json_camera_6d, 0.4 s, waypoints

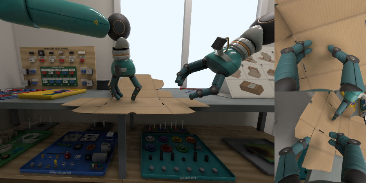R 156 -14 332, -74 61 29, -29 -68 68, 49, tips 0 -35 145, 12 31 146, -12 30 145. L -44 19 422, 5 88 47, 94 11 -32, 43, tips 0 29 144, 12 -30 146, -12 -32 146. Base. Head 2 8. Camera 898, 0 -99 -14
{"right": {"position": [0.156, -0.014, 0.332], "rotation": [-0.607, -0.416, -0.676, -0.291, -0.675, 0.678], "gripper": 0.049, "thumb": [0.000, -0.035, 0.145], "index": [0.012, 0.031, 0.146], "middle": [-0.012, 0.030, 0.145]}, "left": {"position": [-0.044, 0.019, 0.422], "rotation": [0.337, -0.458, 0.823, 0.940, 0.114, -0.322], "gripper": 0.043, "thumb": [0.000, 0.029, 0.144], "index": [0.012, -0.030, 0.146], "middle": [-0.012, -0.032, 0.146]}, "base": [0.000, 0.000, 0.000], "head": [0.035, 0.140]}

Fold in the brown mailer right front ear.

{"right": {"position": [0.155, -0.012, 0.334], "rotation": [-0.607, -0.417, -0.677, -0.294, -0.673, 0.679], "gripper": 0.060, "thumb": [0.000, -0.039, 0.146], "index": [0.012, 0.038, 0.147], "middle": [-0.012, 0.038, 0.146]}, "left": {"position": [-0.046, 0.031, 0.424], "rotation": [0.335, -0.445, 0.830, 0.941, 0.117, -0.317], "gripper": 0.047, "thumb": [0.000, 0.034, 0.146], "index": [0.012, -0.031, 0.147], "middle": [-0.012, -0.030, 0.147]}, "base": [0.000, 0.000, 0.000], "head": [0.034, 0.139]}
